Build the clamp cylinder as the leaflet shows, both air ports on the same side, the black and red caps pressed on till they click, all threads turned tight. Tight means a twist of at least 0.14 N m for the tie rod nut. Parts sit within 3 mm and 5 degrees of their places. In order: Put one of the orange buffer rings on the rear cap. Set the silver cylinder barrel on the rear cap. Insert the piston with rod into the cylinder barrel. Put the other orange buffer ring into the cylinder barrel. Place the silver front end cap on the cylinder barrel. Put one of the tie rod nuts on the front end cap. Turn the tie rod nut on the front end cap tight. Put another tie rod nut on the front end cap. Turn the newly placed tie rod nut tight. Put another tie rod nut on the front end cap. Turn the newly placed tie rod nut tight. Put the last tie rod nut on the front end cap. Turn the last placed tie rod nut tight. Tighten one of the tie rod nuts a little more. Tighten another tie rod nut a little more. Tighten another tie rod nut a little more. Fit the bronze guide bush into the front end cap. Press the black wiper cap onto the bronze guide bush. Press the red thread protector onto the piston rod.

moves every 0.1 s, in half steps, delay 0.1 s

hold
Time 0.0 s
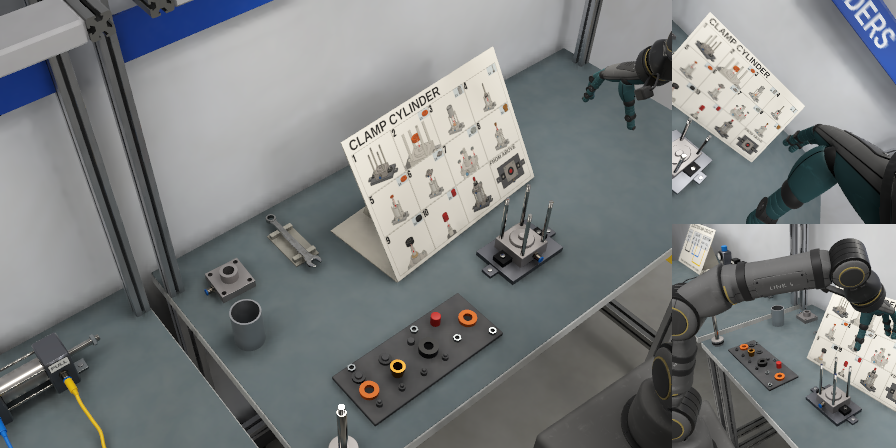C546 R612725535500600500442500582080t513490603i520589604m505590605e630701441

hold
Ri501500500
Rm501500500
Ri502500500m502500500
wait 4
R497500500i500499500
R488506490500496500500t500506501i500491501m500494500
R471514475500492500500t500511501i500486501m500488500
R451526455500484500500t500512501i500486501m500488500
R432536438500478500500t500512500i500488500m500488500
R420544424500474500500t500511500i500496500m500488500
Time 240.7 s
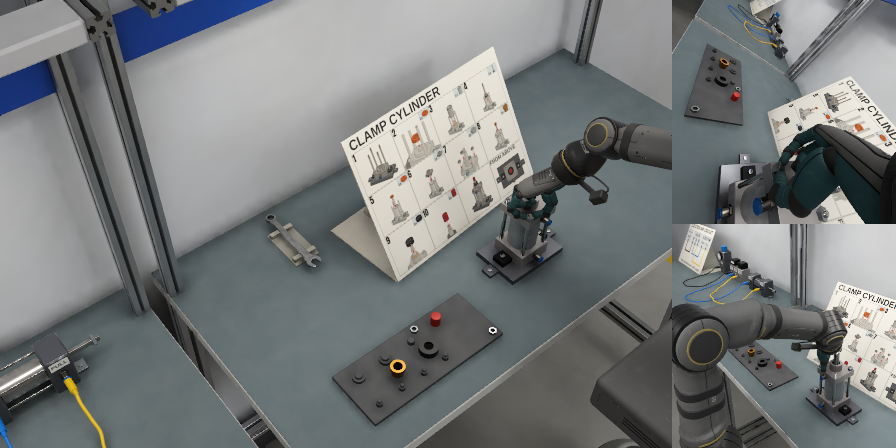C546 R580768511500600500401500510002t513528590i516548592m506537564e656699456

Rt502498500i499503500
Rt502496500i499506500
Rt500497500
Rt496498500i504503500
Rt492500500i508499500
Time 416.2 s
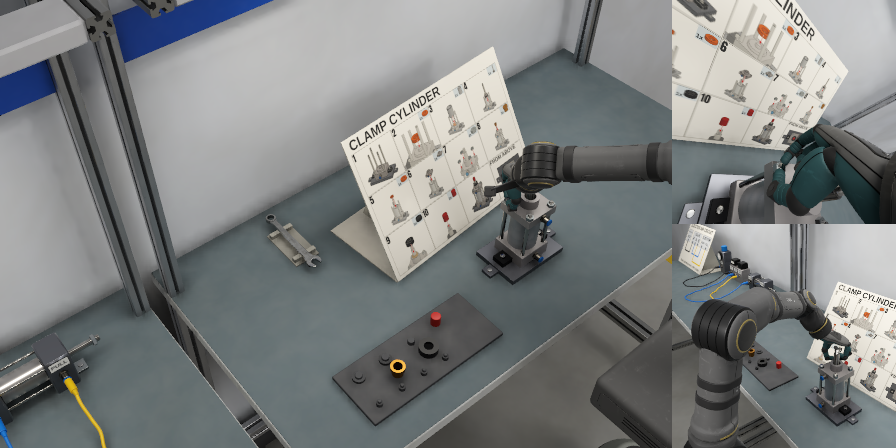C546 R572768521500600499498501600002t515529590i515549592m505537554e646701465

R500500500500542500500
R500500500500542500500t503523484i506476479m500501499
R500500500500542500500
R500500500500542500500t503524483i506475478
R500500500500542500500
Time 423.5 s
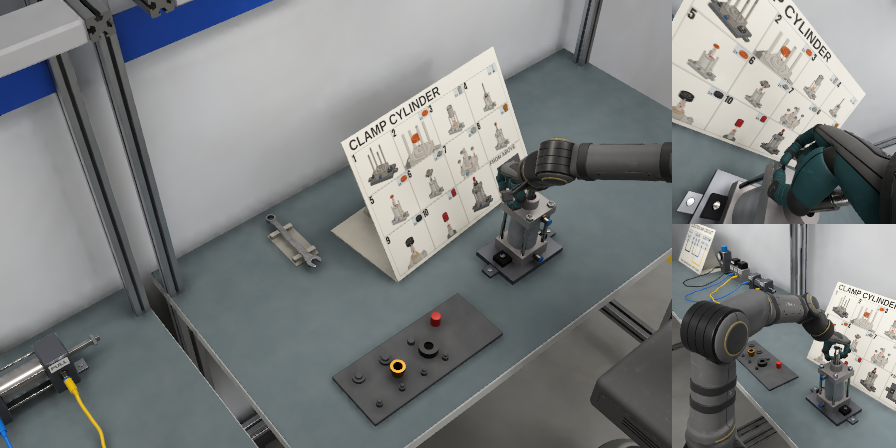C546 R572768521500600500470500595002t514529591i515550592m506538552e650700463

hold
R501502501500510500500
R501502501500522500500
R501502501500530500500
R501502501500530500500
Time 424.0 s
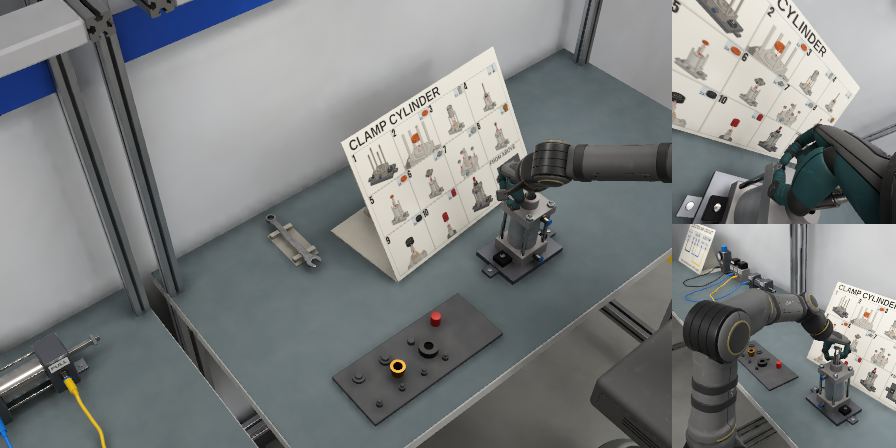C546 R572768521500600500478500598002t514529591i515550592m506538552e649700463

R501502501500530500500
R501502501500530500500
R501502501499530499500
R501502501500530500500
R503502500500530500500
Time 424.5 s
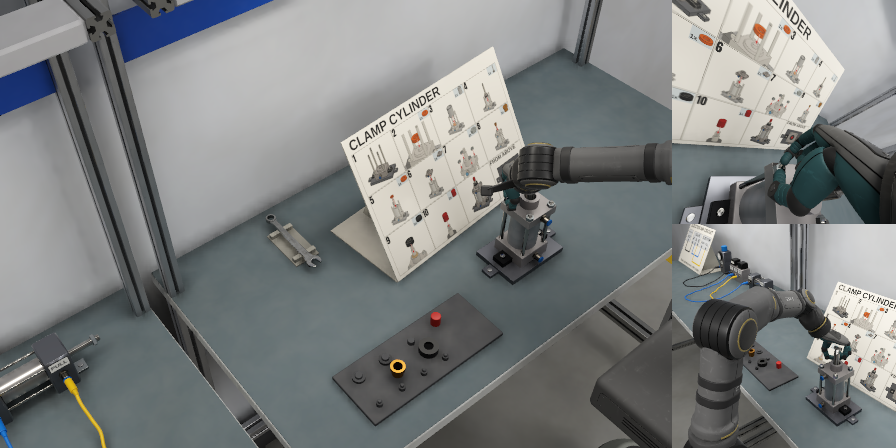C546 R572768521500600500501500600002t514529591i515550593m506538552e645701466

R503502500500530500500
hold
hold
R501502501500504500500
hold
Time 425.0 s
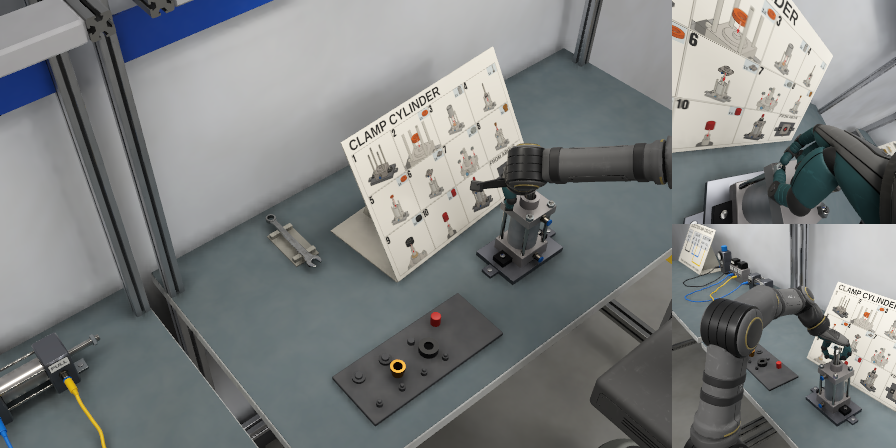C546 R572768521500600500516500599002t514529591i516550593m506538552e642702467

hold
R503502500500514500500
R503502500499526499500
R503502500499534499500
R503502500499534501500
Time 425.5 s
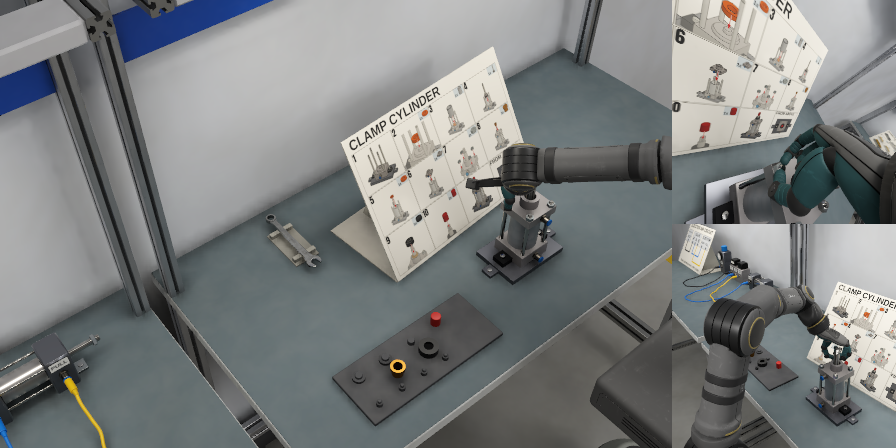C546 R572768521500600500525500597002t514529591i516550593m506538552e640703468

R503502500499524501500
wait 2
R503502500500502500500
hold
R503502500500504500500
R503502500500508500500
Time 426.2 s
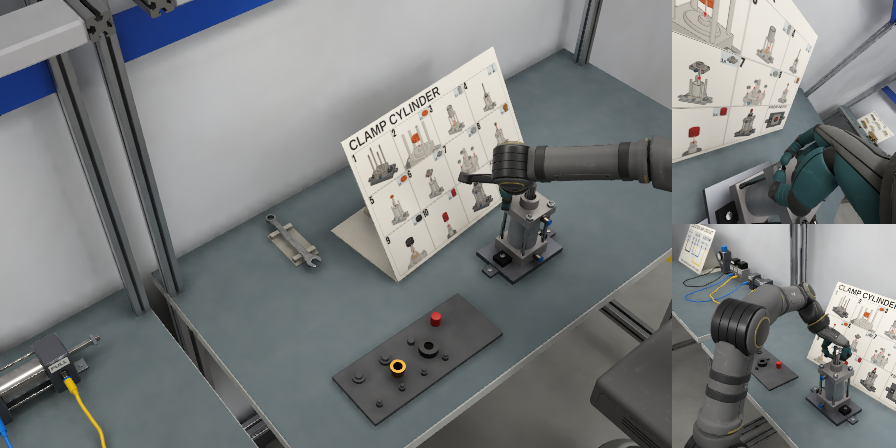C546 R572768521500600500537500593002t514529591i516550593m506538552e637704470

R503502500500516500500
R503502500500520500500
R503502500499520499500
R503502500499514499500
hold
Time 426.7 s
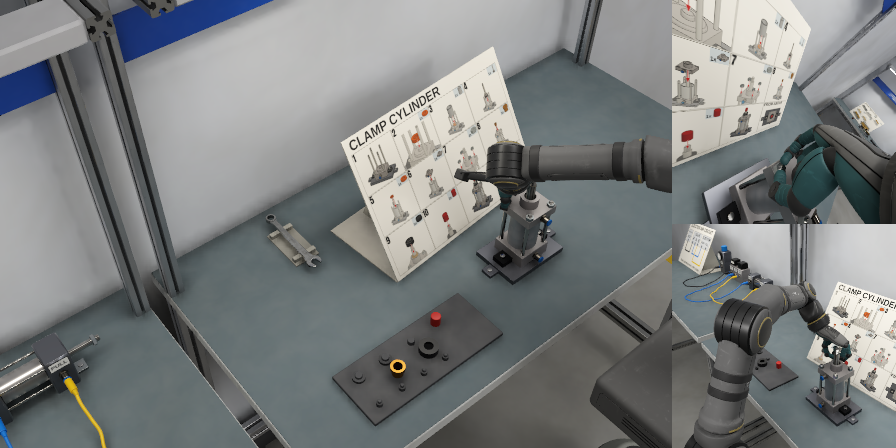C546 R572768521500600500546500589002t513529591i516550593m506538552e635706471

hold
hold
R503502500500510500500
R501502499500518500500
R501502499500518500500
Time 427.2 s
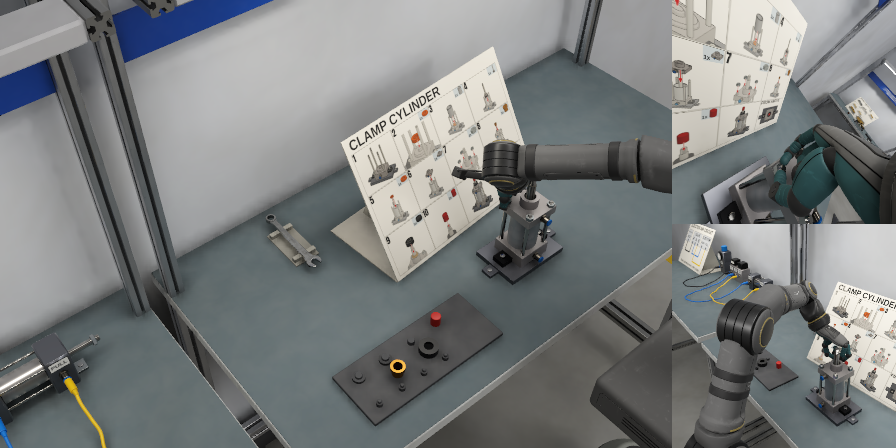C546 R572768521500600500551500586002t513529591i516550593m506538552e634706471

hold
hold
R503502500499502501500
hold
hold
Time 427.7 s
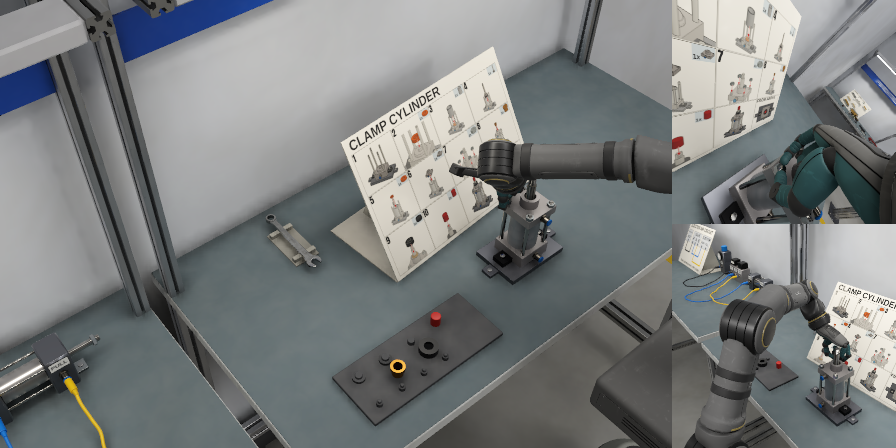C546 R572768521500600500555500583002t512529591i516550593m506538552e632707472

R501500501500500500500
hold
hold
Rt508525481i507474477
R501500501500500500500
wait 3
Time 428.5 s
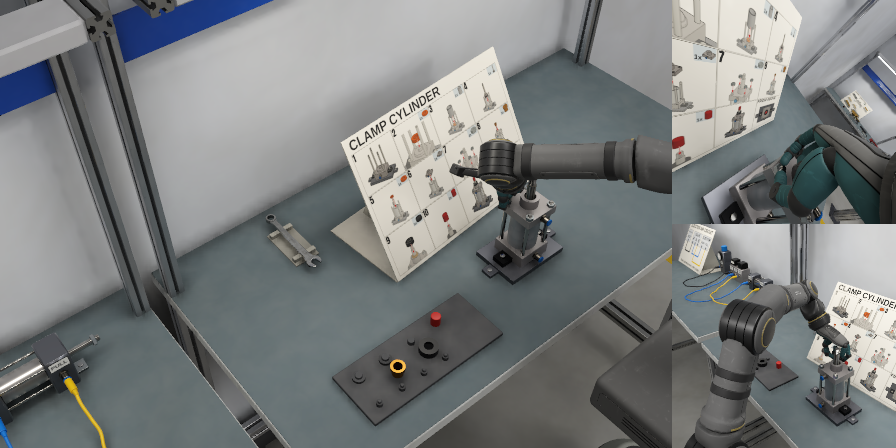C546 R571768521500600500554500584002t512529591i515550593m506538552e633707472

Rt508525482i506475478
Rt504513493i503486492
Rt500499500i500499500
Ri500501500
Rt500498500i500502500
Rt500497500i500503500
Rt500496500i500504500
Rt501495500i499505499m500499504
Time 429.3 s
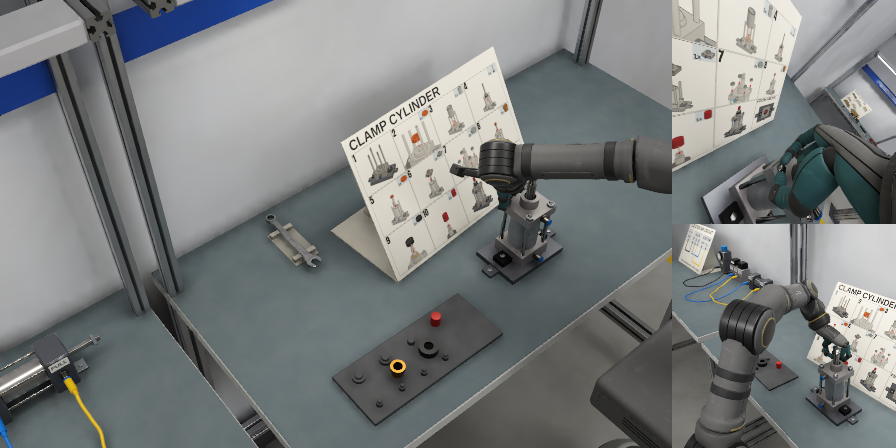C546 R572768521500600500555500584005t512527591i515551593m506538552e633707472

Rt502497500m500500505
Rm500500506
Rm500500505
Rm500499504
Rm500499503
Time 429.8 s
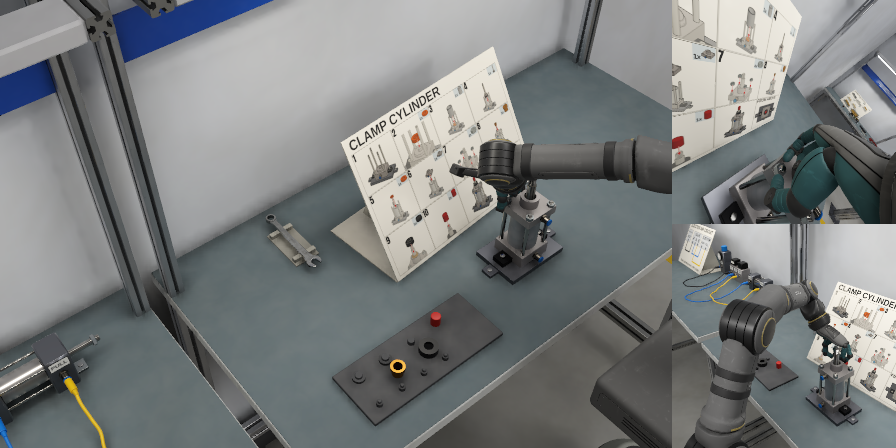C546 R572768521500600500555500583011t514523591i514556592m506537559e632707472

Ri500499500m500500502
hold
hold
R503498500499490501500
R506496497497476500500
R506494497499466501500
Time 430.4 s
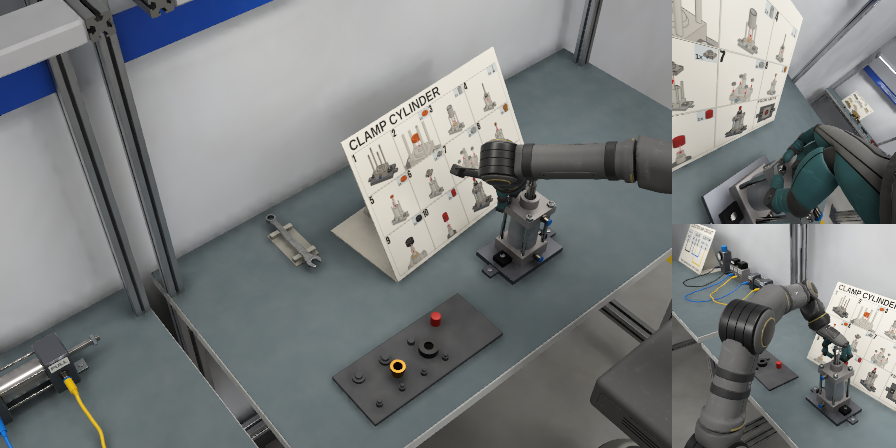C546 R572768521500600500552500585011t514522591i514556592m506537562e633707472

R503494500500462500500
R501494501500462500500
R500492503500462500500
R500492503500462500500
R500490503500464500500
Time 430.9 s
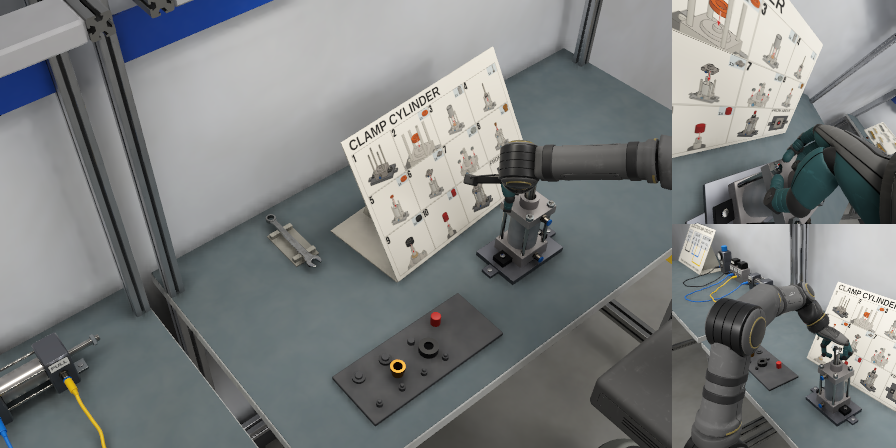C546 R572767520500600500526500597011t514522591i514556592m506537562e640703469

R501476501500474500500
R501456501
R501426501
R501410501500498500500
R504414504500490500500
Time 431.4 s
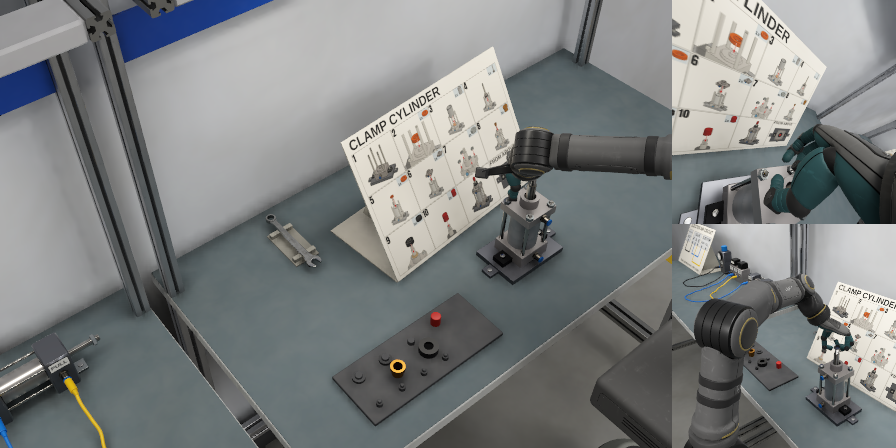C546 R572757520500600500511500599011t514522591i514556592m506537562e644701466

R505436506500482500500
R507466507500478500500
R507484507500474500500
R508496509500468500500
R509496510500460500500
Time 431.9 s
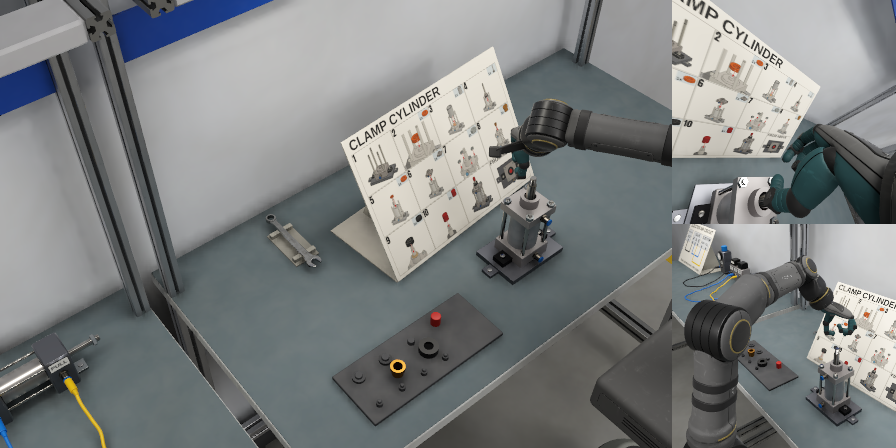C546 R573747521500600500496500600011t514522591i514556592m506537562e648700463

R511498512499456501500
R511498512499454501500
R511498512500454500500
R511498512500454500500
R511498512500454500500
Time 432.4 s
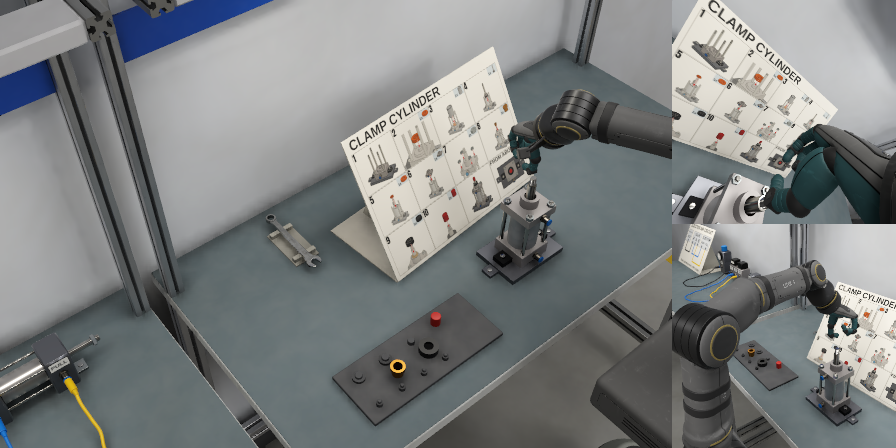C546 R575746523500600500462500593011t514522591i514556592m506537562e654699460

R512498513499452501500
R511498512500452500500
R512496513500452500500
R511498512500454500500
R512498513499454501500
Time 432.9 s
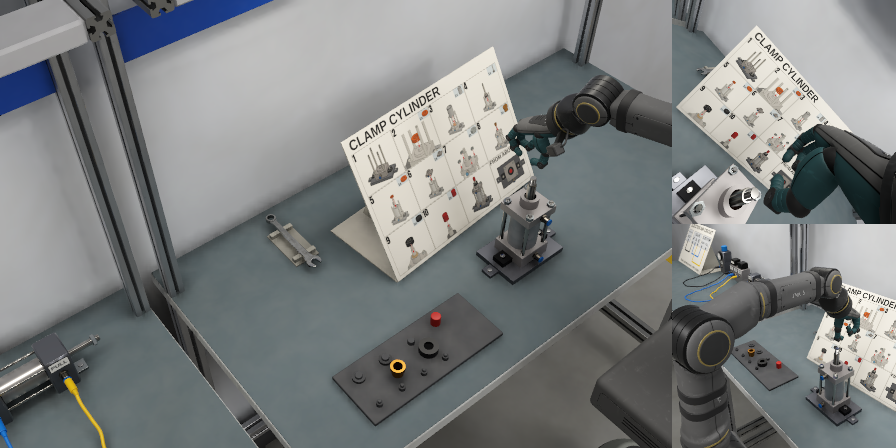C546 R578746526500600500432500573011t514522591i514556592m506537562e657699458

R511498512500454500500
R511498512500452500500
R511498512500452500500
R511498512500452500500
R511498512500456500500
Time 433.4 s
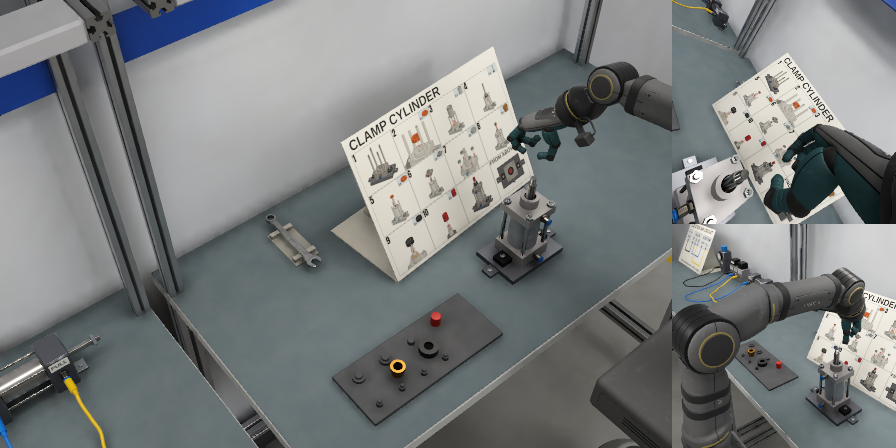C546 R580745528500600499410500544011t514522591i514556592m506537562e657699460

R509498510500460500500
R508500509499468501500
R505506506499474501500
R504530507500480500500
R504558504500482500500
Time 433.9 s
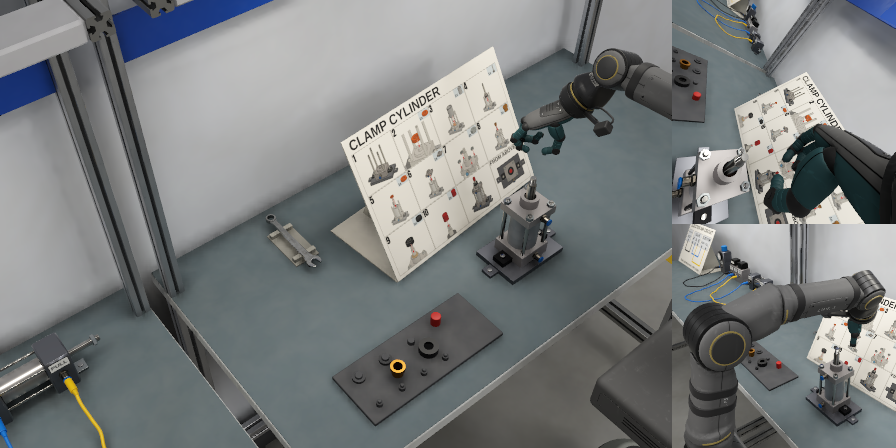C546 R582746530500600499402500518011t514522591i514556592m506537562e654700464

R503584503500488500500
R501592501
R501582501
R501562501500498500500
R500538500500488500500
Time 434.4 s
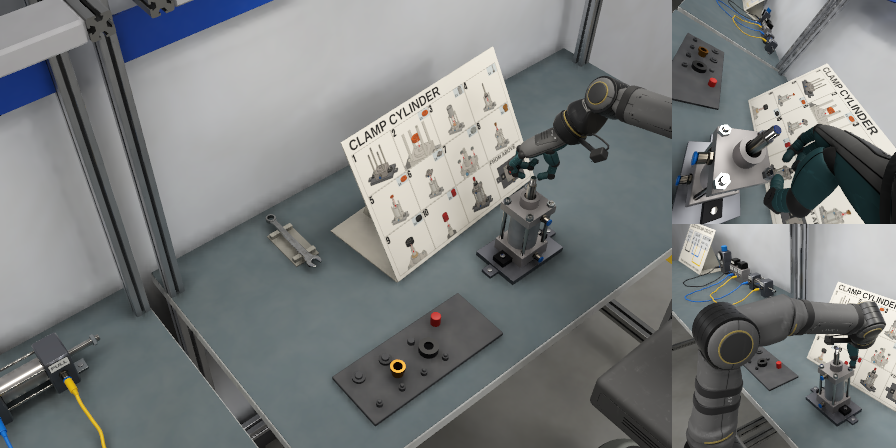C546 R582763530500600500401500511011t514522591i514556592m506537562e652700467

R499520501500476500500
R499510501500468500500
R501508501500466500500
R500508500500464500500
R500506500500466500500
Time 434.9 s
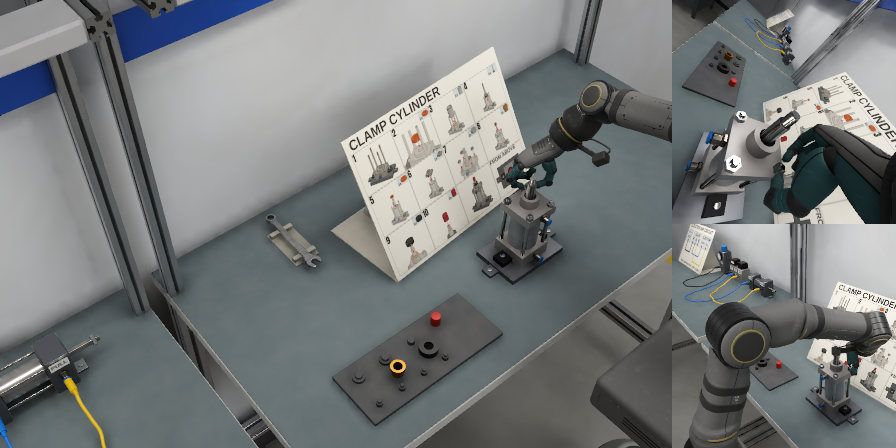C546 R582768530500600500400500491011t514522591i514556592m506537562e650701471

R499506501500476500500
hold
hold
Ri500501500
R501500501
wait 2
R500498503
R498498504
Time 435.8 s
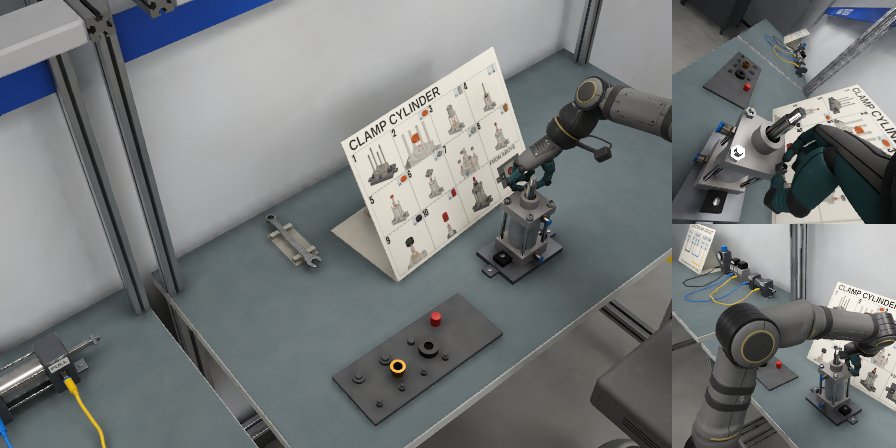C546 R582769530500600500402500478011t514523591i514556592m506537562e647703475

R498498504500498500500
hold
R500498500
hold
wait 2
Rt500503500i500497500
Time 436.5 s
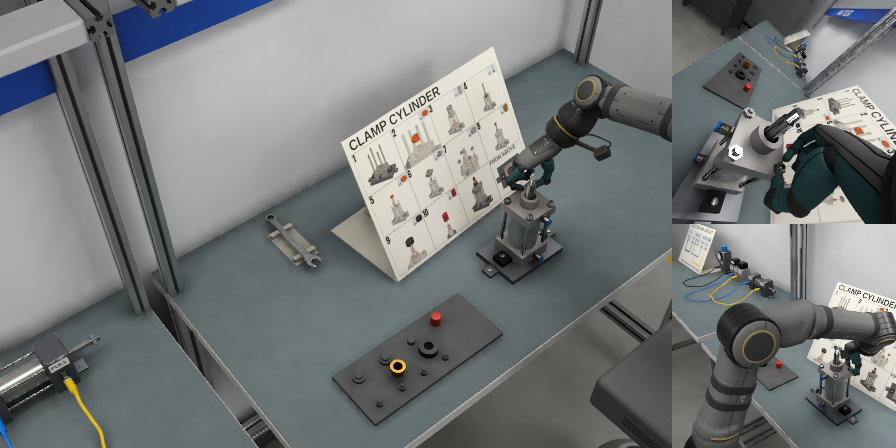C546 R582768530500600500403500477011t514523591i514556592m506537562e647703475

Rt501505500i501495500
Ri501495500
Ri501495500
Ri500495500
Rt500501500i500495500
Rt500502498i501495497
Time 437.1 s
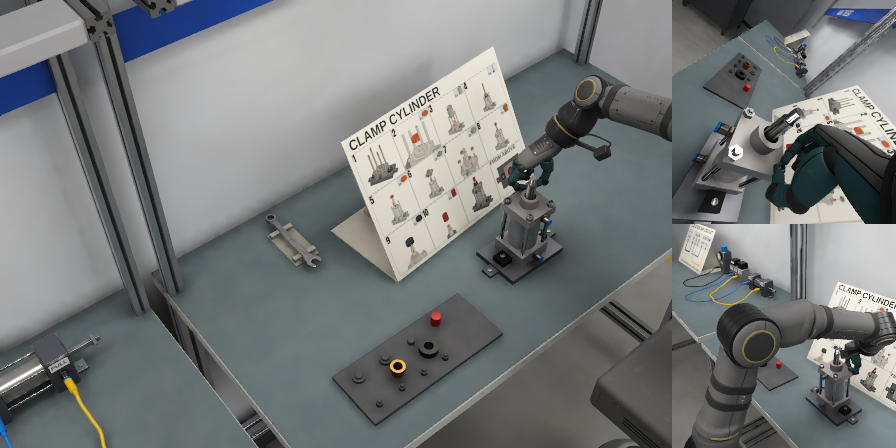C546 R582768530500600500403500477003t515527591i515549592m506537562e647703475

Rt501513492i503486490m500500498
Rt503522485i505479482m500500497
Rt503524483i505478480
Rt504526482i506476479m500500497
Ri506475479
Rm500500497
Rt504525481
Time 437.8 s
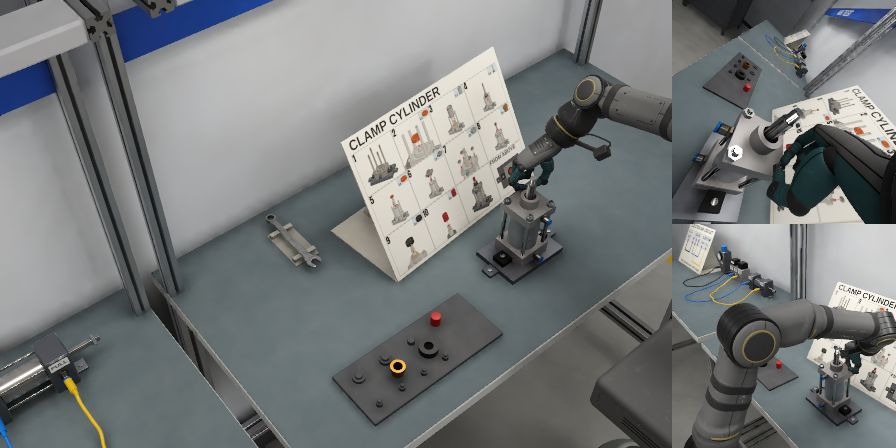C546 R582768530500600500403500477002t515528591i515549592m506537558e647703475

hold
Rm500500498
R501502501500502500500
R501502501500516500500
R501502501500530500500i506475478m500501498
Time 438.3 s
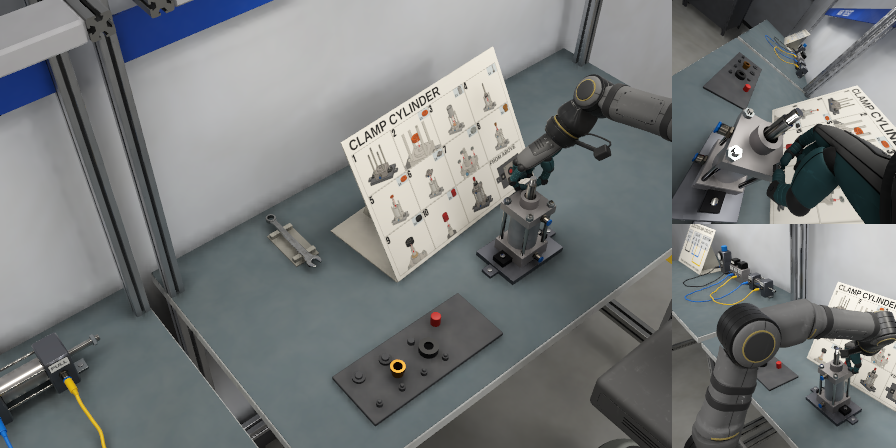C546 R582768530500600500403500478002t515528591i515549593m506537555e647703475

R501502501500540500500
R501502501500542500500
R501502501500544500500
R501502501500544500500
R501500501500544500500
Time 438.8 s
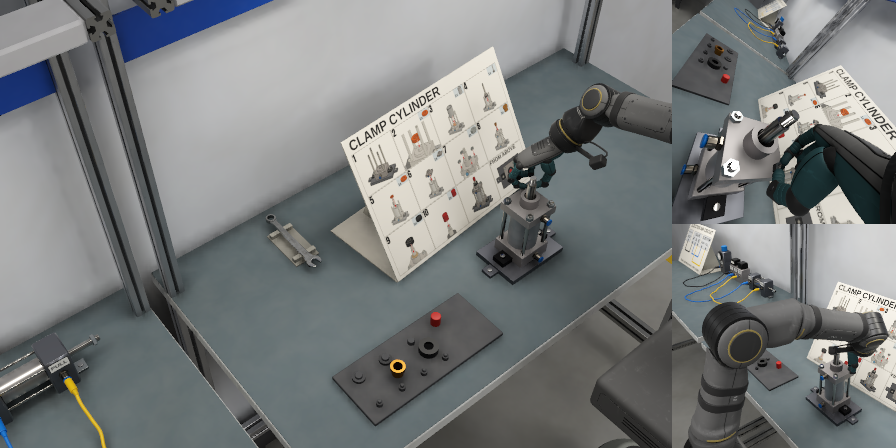C546 R582768530500600500400500505002t515528591i516549592m506538553e650701470

R501500501500542500500
R501502501500542500500
R501502501500544500500
R503502500500544500500
R501502501500544500500
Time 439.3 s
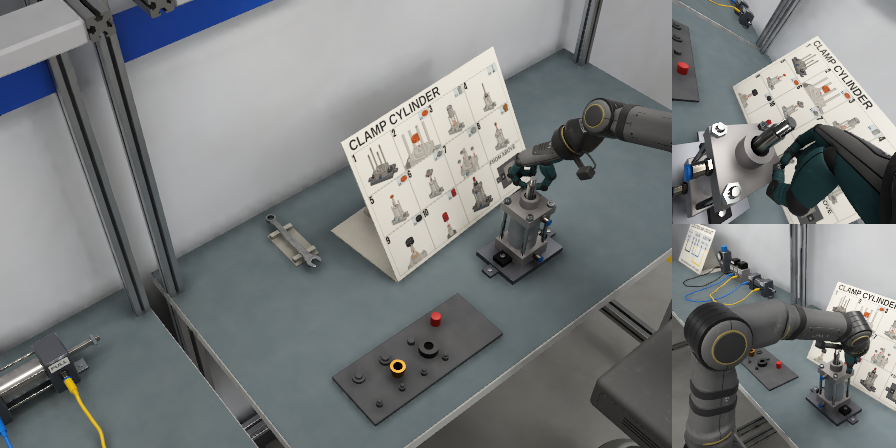C546 R582768530500600500407500538002t516528591i516549593m506538553e654700464

R501502501500542500500
R501502501500540500500
R501502501500528500500
hold
hold
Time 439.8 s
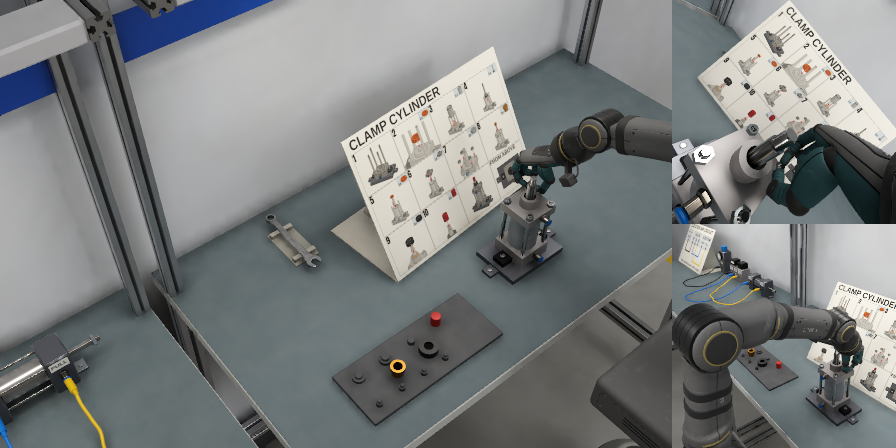C546 R582768530500600500423500564002t516528591i516549593m506538553e656699461

hold
hold
Rt502522484i505477481
Rt501510495i502489494
Rt500499500i500500501
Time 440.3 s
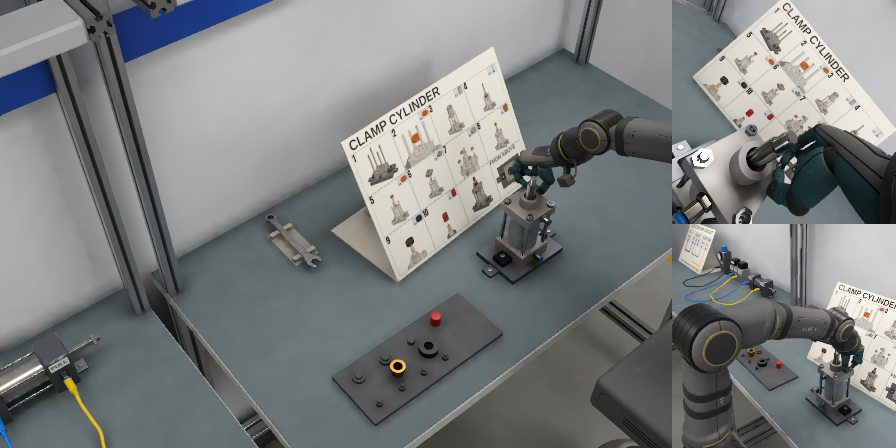C546 R582768530500600500425500566002t516528591i516549593m506538553e656699461

Ri499501500
Rt500498500i498502500
R500500500t500497500i499503499
Rt500495500i500505499
Rt499494500i499506499m500499504
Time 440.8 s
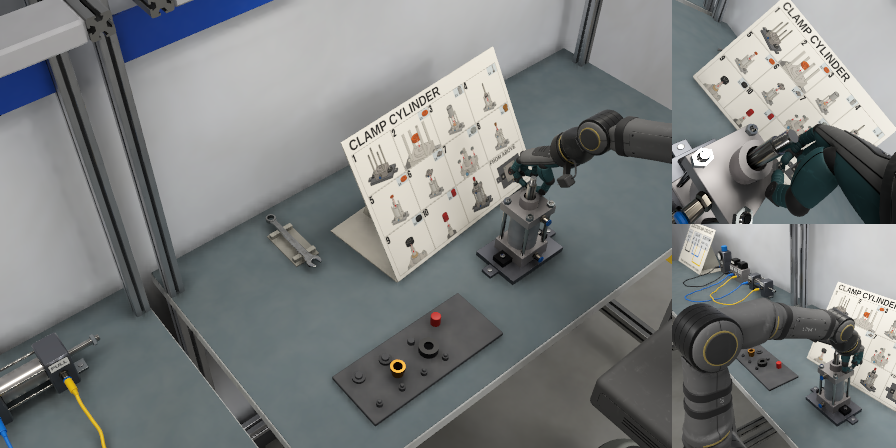C546 R583768530500600500424500566005t516526591i515551593m506538553e656699461

Rt499497500m500498506
Ri499502500m500498506
Rt499501500m500500505
Ri500499500m500501504
hold
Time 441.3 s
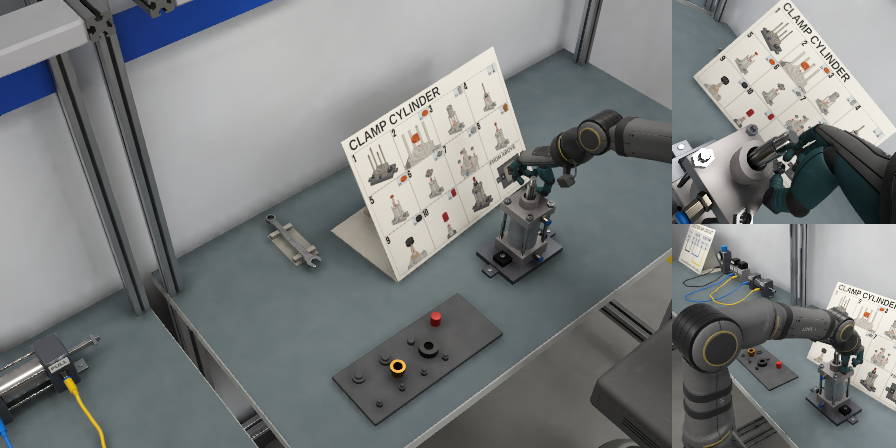C546 R582768530500600500424500565011t515522591i514557592m506536559e656699461

hold
R500500503499486501500
R499500501499470501500
R500500503499460501500
R500500503500458500500
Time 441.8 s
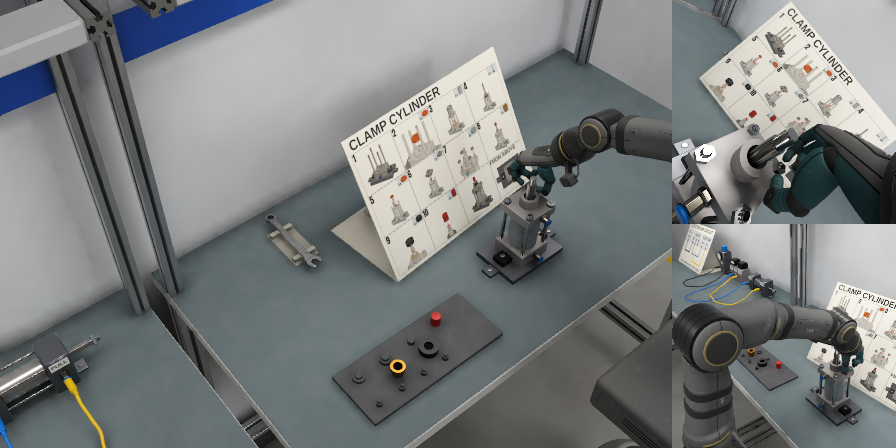C546 R582768530500600500420500559011t514523591i514556592m506537562e655699462

R499500501500458500500
R499500501501458501500
R499500501499456501500
R500500503499456501500
R500500503500458500500
